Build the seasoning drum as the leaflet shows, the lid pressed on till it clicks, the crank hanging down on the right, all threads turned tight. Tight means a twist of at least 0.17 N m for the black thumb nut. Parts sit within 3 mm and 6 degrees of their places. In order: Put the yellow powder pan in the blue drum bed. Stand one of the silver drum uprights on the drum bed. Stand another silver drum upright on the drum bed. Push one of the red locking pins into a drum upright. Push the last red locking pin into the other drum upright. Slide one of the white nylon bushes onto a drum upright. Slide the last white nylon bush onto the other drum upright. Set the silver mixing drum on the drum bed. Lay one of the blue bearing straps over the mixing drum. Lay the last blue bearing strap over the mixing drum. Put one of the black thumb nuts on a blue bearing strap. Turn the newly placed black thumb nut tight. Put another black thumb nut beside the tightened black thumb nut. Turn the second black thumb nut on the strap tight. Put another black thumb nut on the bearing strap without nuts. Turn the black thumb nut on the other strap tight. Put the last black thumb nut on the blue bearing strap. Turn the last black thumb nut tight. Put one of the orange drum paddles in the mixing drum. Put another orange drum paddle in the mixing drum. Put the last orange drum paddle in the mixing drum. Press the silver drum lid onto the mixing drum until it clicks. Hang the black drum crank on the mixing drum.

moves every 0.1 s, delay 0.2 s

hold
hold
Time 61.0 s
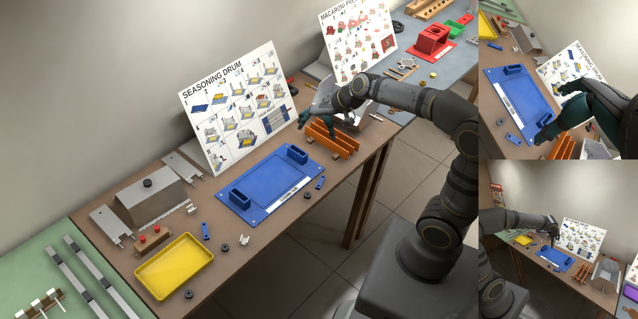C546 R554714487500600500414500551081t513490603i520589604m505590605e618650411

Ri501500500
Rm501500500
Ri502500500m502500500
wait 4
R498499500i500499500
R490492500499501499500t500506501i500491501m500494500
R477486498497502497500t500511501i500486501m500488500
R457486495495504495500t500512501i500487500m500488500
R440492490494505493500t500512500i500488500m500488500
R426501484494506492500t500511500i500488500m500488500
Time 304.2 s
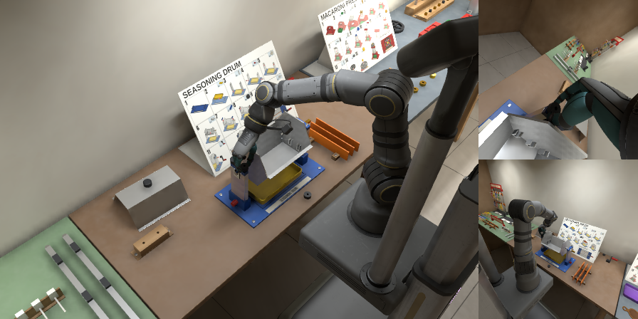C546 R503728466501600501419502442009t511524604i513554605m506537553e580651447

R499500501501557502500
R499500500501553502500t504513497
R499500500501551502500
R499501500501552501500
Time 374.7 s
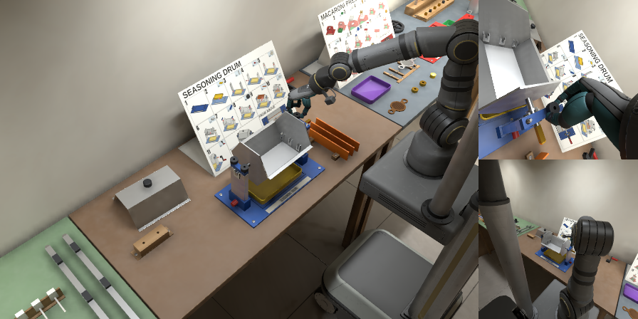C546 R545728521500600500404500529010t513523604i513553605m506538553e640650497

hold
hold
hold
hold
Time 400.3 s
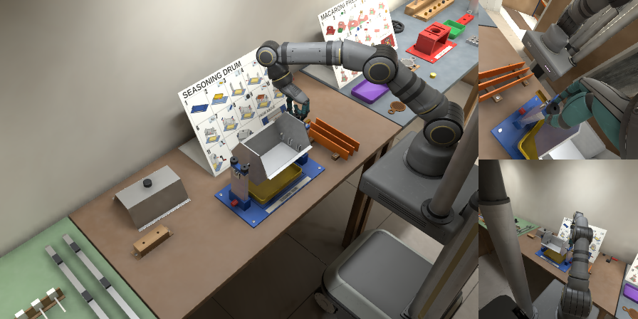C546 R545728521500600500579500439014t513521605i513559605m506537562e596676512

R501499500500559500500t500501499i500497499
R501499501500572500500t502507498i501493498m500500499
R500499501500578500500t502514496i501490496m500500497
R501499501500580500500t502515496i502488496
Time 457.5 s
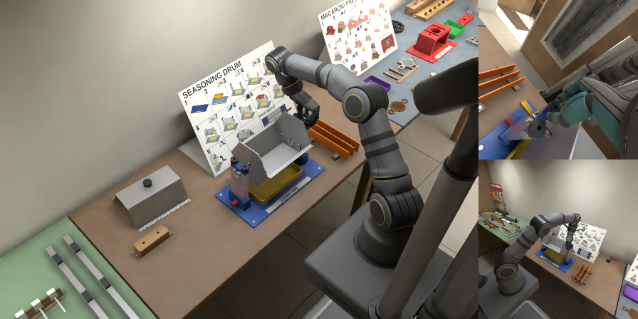C546 R552729513501600500575499434009t513524604i514554605m506538553e575672465

hold
R500500500500501500500
hold
R500500500
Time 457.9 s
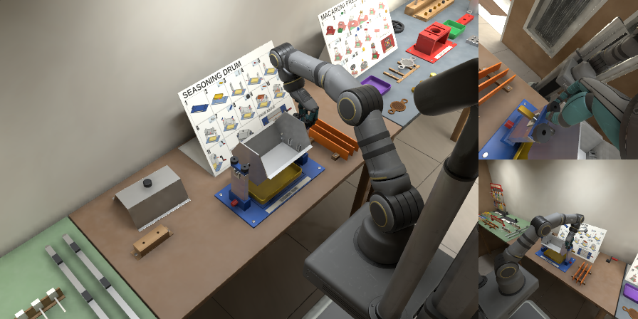C546 R551728513501600500563500423009t513525604i513554605m506538553e573674465

hold
R501499501500499500500t501507498i501493498
R501499501500497500500t499500500i500499500e497498497
R501498501500490501500t500499500i500501500e494495493
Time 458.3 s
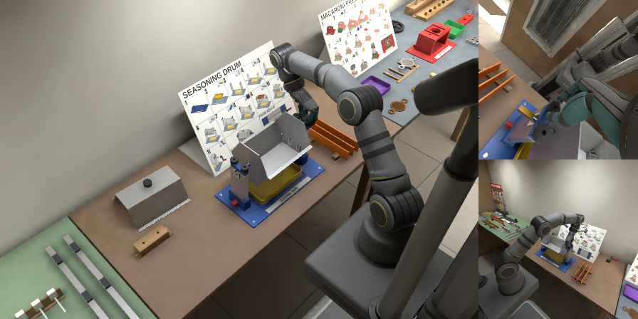C546 R551728513501600500563500422009t513525604i513554605m506538553e573673465

R501498500500481501500t500498500i500501500
R500499500500466500500t501498500i500502500
R501499500500449500500t500498500i500502500
R500500500500434500500t500497500i500503500
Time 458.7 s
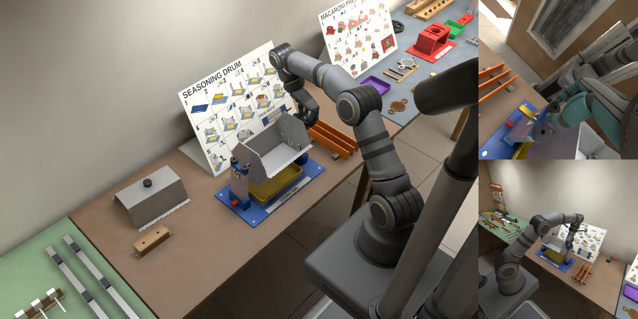C546 R551728513500600500569500428012t513523604i513556606m506538553e571672464

R500499500500425500500
R500499500500422499500m500499504
R500499500500420499500m500499505
R500499500500420499500t500499500m500500505
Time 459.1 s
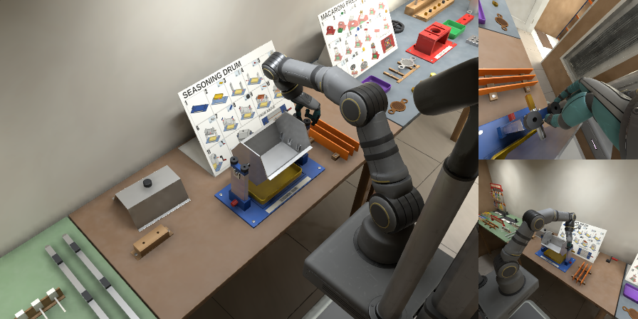C546 R552728513499600500598501479016t513520604i513559606m506538553e572665455

R500499499500420500500m500500505
R500499499500420500500m499500504
R500499499500420500500m499499504
R500499499501425500500
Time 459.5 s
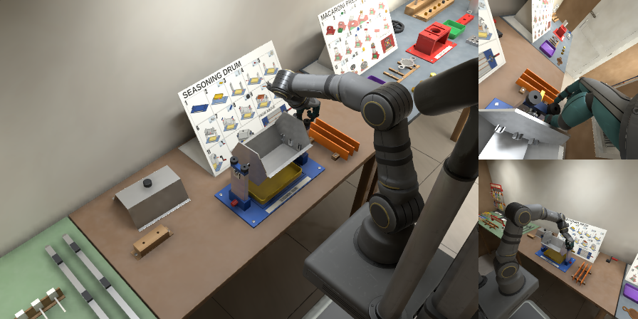C546 R552728513500600499581501559017t513519604i513560606m506537559e581654440

R500499500501435501500
R500499501501444501500
R501499502501450501500
R501498503501453501500
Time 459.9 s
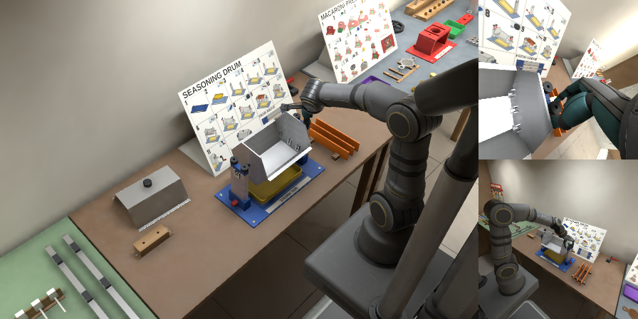C546 R551728512501600498513502599017t513519604i513560606m505536562e589650426

R502498503501455501500
R501498503501456501500
R500499502501451501500
R499499502501442501500
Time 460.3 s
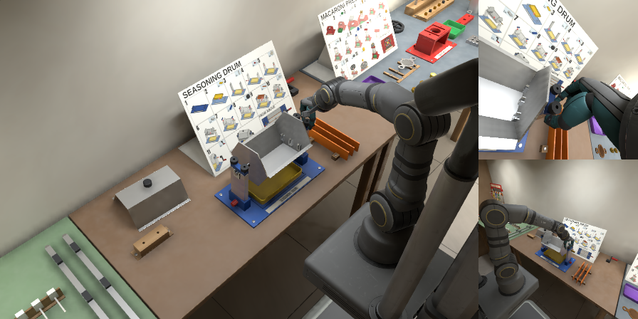C546 R552728512501600498462502592017t513519604i513560606m505536562e591650424

R498498502501433502500
R498498503501426502500
R499498502501422502500e492518558
R499499501500420502500
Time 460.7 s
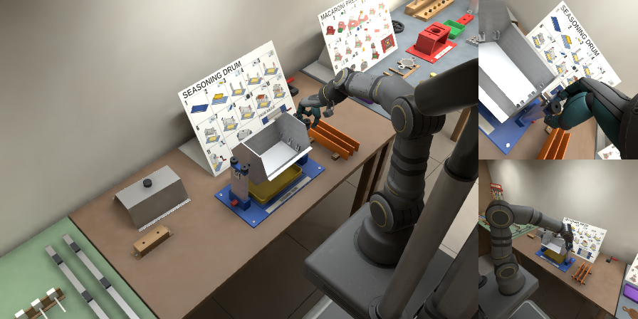C546 R552728513502600499419502558017t513519604i513560606m505536562e590651430

R500500500499420501500
R501500500499420501500
R501501500499420500500
R501501500499420500500i499501499
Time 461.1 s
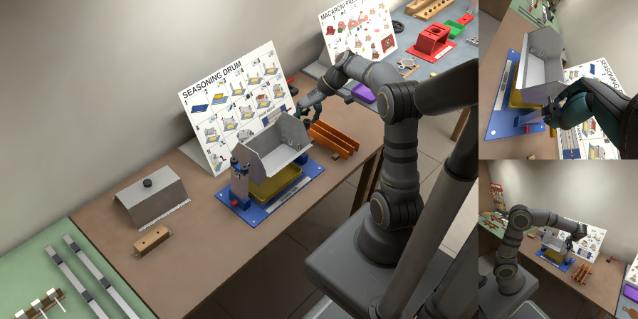C546 R551728513501600501402501480017t513519604i513560606m505536562e588657448

R501501500499420499500
R501500500499420499500
R501500500499424499500
R500500500499435499500
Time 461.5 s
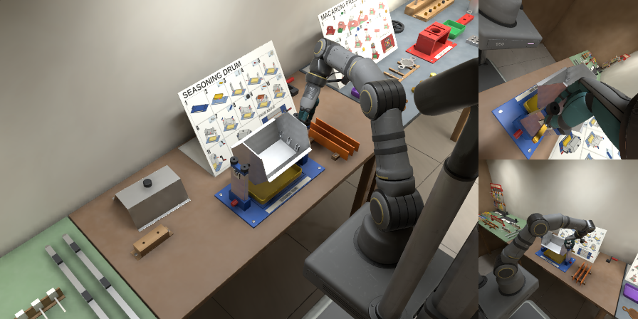C546 R551728513500600501451501413017t513519604i513560605m505536562e583668463

R501500499500452497500e477507499
R501499500501471497500
hold
R500499500
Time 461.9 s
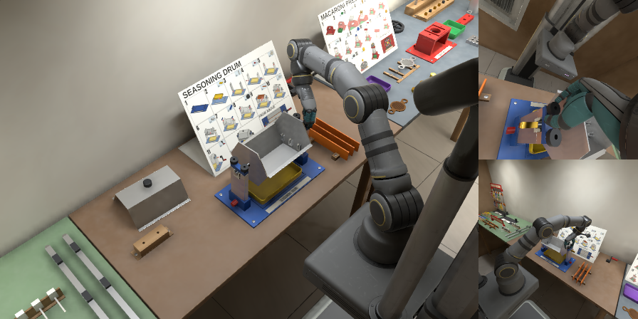C546 R552728513499600500521500402017t513519604i513561605m505536562e576674467

hold
hold
hold
hold
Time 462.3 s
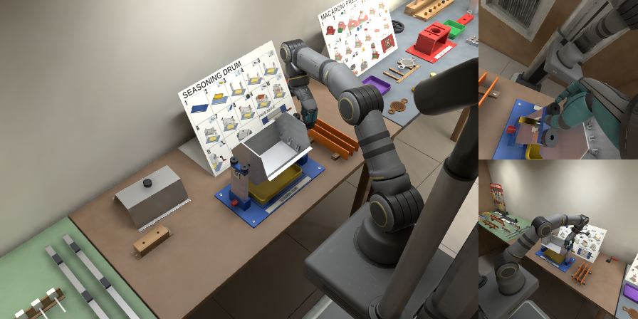C546 R552728513501600501533501405017t513519604i513561605m505536562e573674466

hold
R500500500499500501500t500503500i500498500e505501503
R500499500499502502500t500505500i500497500e510502505
R500499501498511503500i500497500e512503507
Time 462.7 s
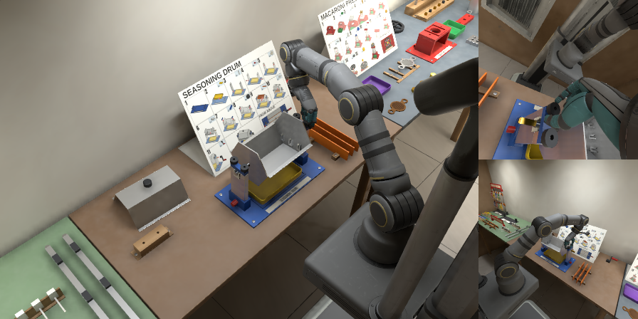C546 R552728513501600501533501405017t513519604i513561605m505536562e573674466

R500499502498524502500t500504500i500497500
R500500501498544501500t500499500i500497500
R500500501499561500500i500497501
R500499500499574500500i500497500
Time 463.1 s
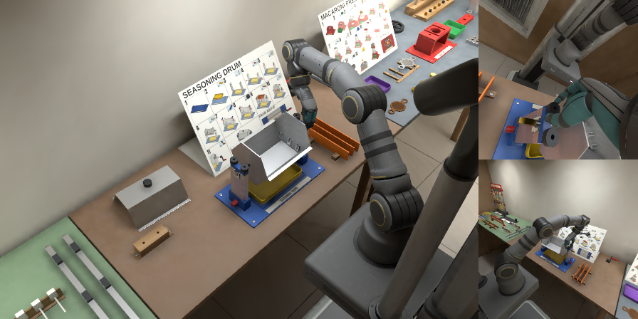C546 R552728513499600500524500403013t513522605i513558605m505536562e576675468

R500499501499580500500t500499500i500495500
R500498501498582500500i500494500
R500499501498583500500t500505499i500495499
R501499501499583500500t501511498i501491497m500500498
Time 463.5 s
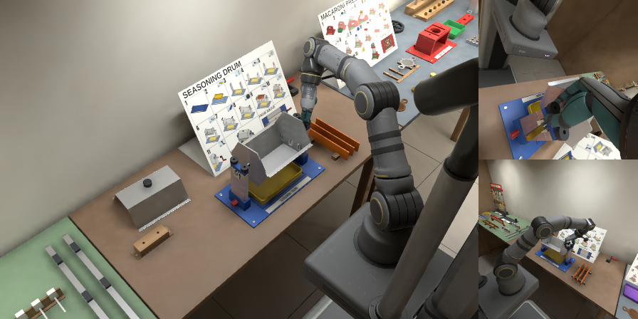C546 R551728513500600500458500409013t513521604i513555605m505536562e583669465

R501499501499583500500t501515496i502488495m501500497
R501499500500583500500
R501499500499583500500t503514496i502488496m500500497
R501499500500578500500m500500497
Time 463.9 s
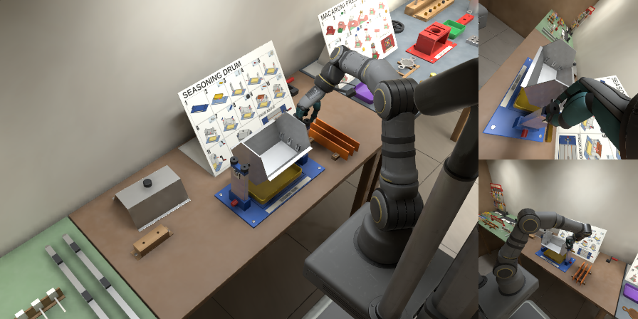C546 R551728513500600499404499473009t512522604i513552605m505537561e589658451

R502499500500572500500
R501499499500565499500i502487496m500500497
R501499499500557500500
R499499500501551500500
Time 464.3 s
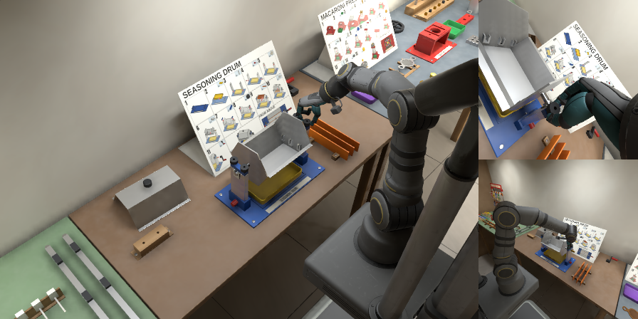C546 R551729513500600498416501554009t511523604i513553605m506537557e591651432

R499499500501546500500m500500498
R498499500501546500500
R499499501501547499500
R499499501501549499500i502487496m500501499
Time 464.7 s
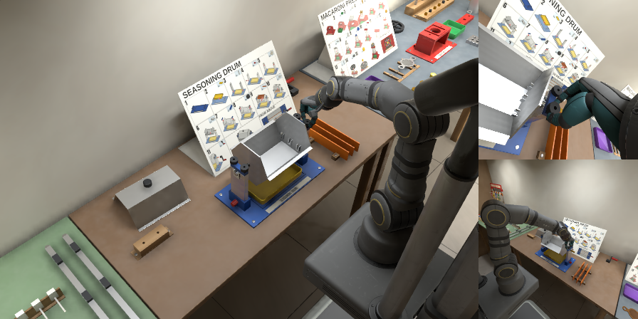C546 R552729513499600497459502591009t512524604i513553605m506537555e591650424

R499499502501554498500
R499498502501563498500
R500498502501572498500
R500498502501579498500
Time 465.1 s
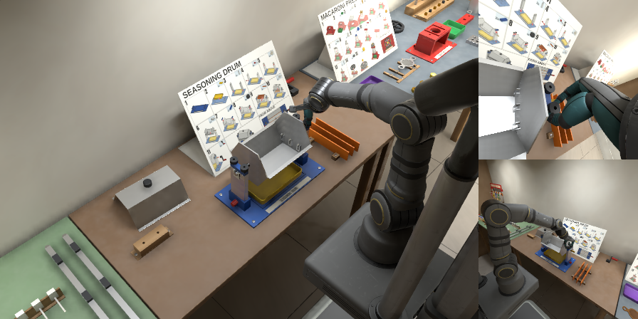C546 R552729513498600497508503600009t512524604i514553605m506537553e589650425

R500499502500582498500
R500499501500583497500t504513497
R500499500499583497500
R499499499498582497500
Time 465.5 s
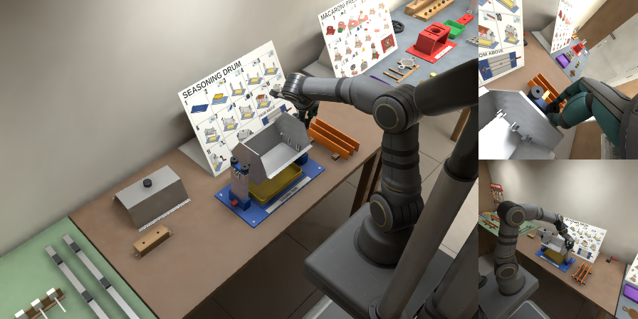C546 R552728513497600498576503565009t512523604i514553605m506538553e583654439

R499500500498582498500
R500500500498582498500
R500500500498577498500e485535533
R500500500498565498500e486527521
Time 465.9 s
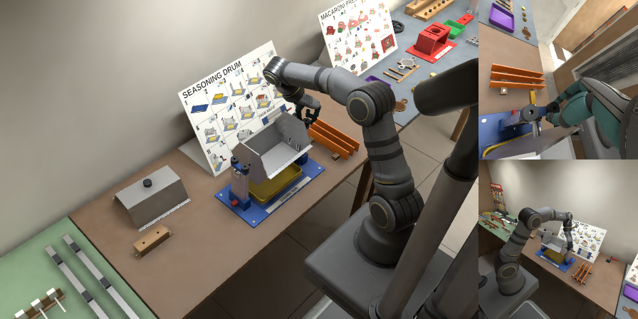C546 R551728513498600499599502483009t512523604i514553605m506538553e574664455

R500498500499548499500
R499498500500529500500e492508504
hold
hold
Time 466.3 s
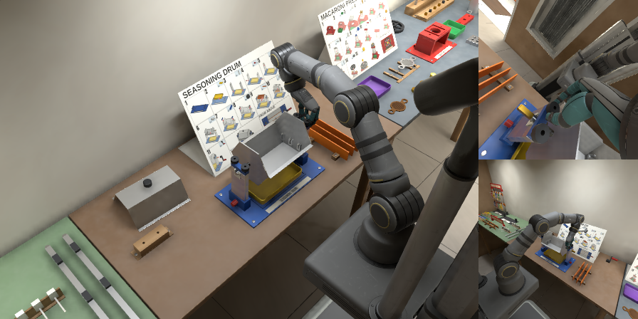C546 R552728513499600499562500421009t513523604i514553605m506538553e569673463

hold
hold
hold
R501500500500498499500t503511497i501489496
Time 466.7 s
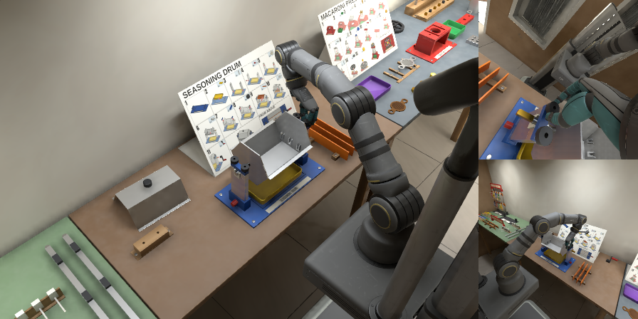C546 R551728513498600500551500414009t513523604i514553605m506538553e568674464

R501500500500494498500t501505499i500495499
R501500501500486498500t500499500i500501500
R501499501500475499500
R500499501500458500500t500498500i501501500
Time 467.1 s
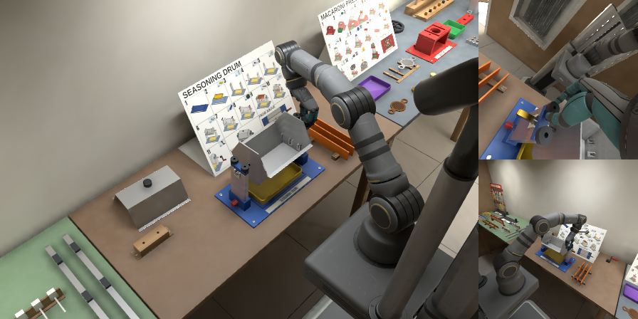C546 R551728513499600500553500415010t513523604i513553605m506538553e568674463

R500500500500441500500t500497500i501501500
R500500500500429500500t500495500i501504500
R500499500500423500500t500497500i500504499m500499504
R500499500500420500500i499503500m500500505
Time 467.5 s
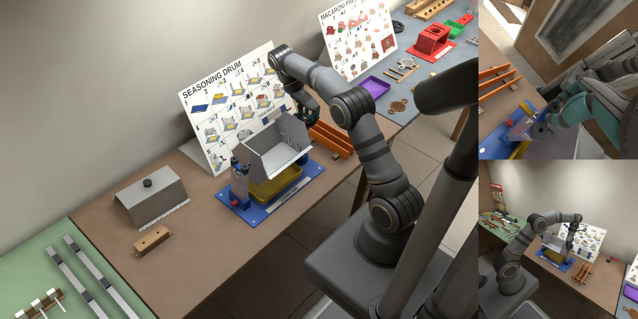C546 R552728513500600500579500439014t513521604i514557606m506538553e567671459

R500499500500419500500m500500505
R500499500500419500500m500500505
R499499500500419500500i499500500m500499504
R499499499500420500500
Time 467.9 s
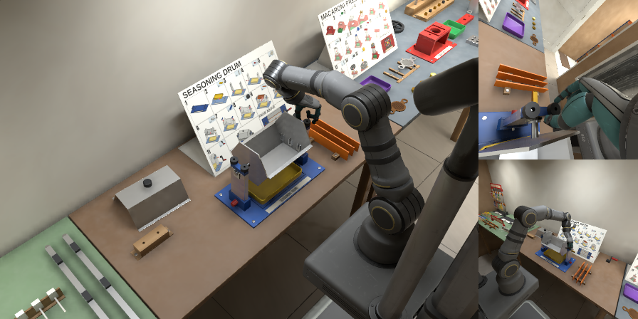C546 R552728513499600499599501516018t513518604i513560606m506537558e572660446

R499500499500421500500
R500500499501426500500m500500501
R500500499501432501500
R501499499500439501500
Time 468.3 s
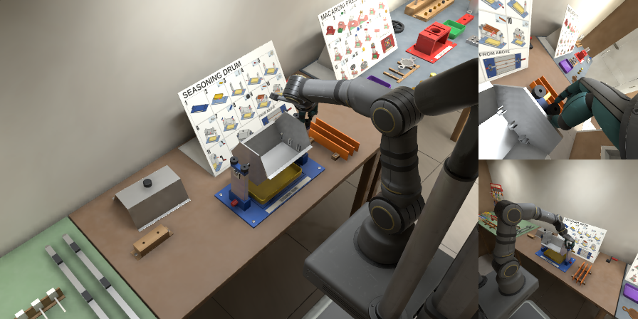C546 R552728513500600498553501585018t513518604i513560606m506536562e584652432

R501499501500446502500
R501498502501451502500
R501498503501454502500
R501498503501454501500
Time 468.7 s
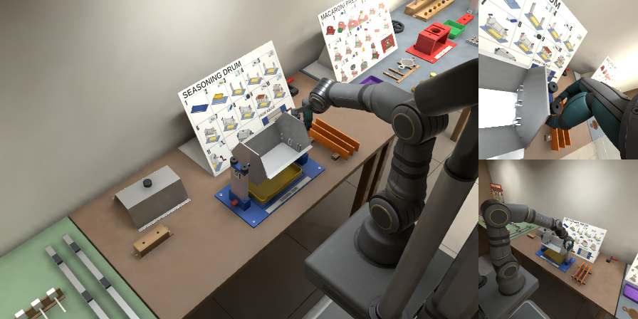C546 R552729512502600497486503599018t513518604i513561606m506536562e591650424

R501499503501451501500
R499499503501448502500
R499498503501441502500
R498498502501433502500
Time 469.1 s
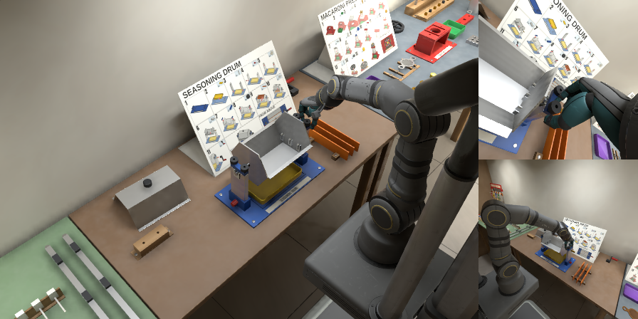C546 R552729512502600497441503581018t513518604i513561606m506536562e592650426

R499498502501425502500
R499499501500421502500
R500500501499420502500
R500500500498420502500
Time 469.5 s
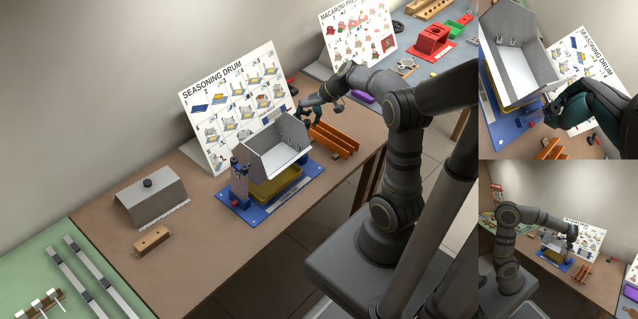C546 R552728513502600499404502528018t513518604i513561606m506536562e587652437

R501501500498420501500
R501501500498420501500
R501501500499420500500
R500500500499420500500
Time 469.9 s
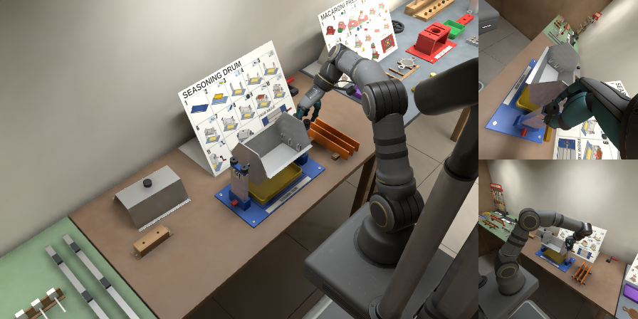C546 R552728513501600500416501446018t513518604i512560606m506536562e581662455

R500500500499432500500
R500500500499449500500
R500500500499465500500e497510508
R500500500499474499500e511508510
